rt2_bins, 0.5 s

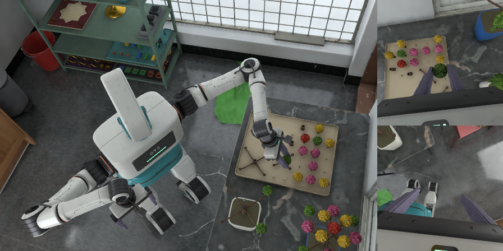R 300 -199 329, 0 0 -100, 0 -100 0, 128. L 485 410 188, 36 23 -90, 55 -83 0, 40. Base. Camera 865 -186 1671, -47 23 -85, 63 76 -14

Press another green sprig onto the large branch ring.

0 128 128 128 128 128 128 0 97 41 155 128 126 132 253 128 128 128
